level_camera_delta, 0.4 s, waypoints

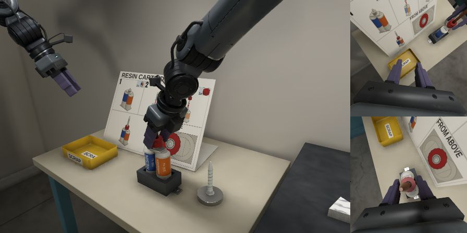R -62 290 588, -34 87 36, 73 0 68, 45. L -335 183 750, 50 87 6, 12 0 -99, 36. Base. Camera 1234, -1 36 93, 100 4 0

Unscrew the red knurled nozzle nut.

R499500501500604500500 L500500500500500500500
